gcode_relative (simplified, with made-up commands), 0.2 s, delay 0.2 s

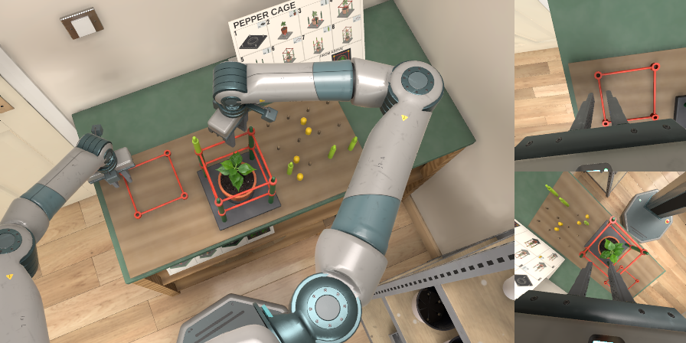R 514 -334 345, 1 0 -100, -40 91 0, 38. L 674 -21 62, 0 0 -100, -16 -99 0, 30. Base. Camera 114 -140 1428, 26 -16 -95, -54 -84 0

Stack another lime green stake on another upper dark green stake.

T1 G91 G1 X-17.7 Y-31.7 Z-30.9 A0.2 B-0.1 C-7.3 S38.4
T2 G91 G1 X0.2 Y0.4 Z-0.1
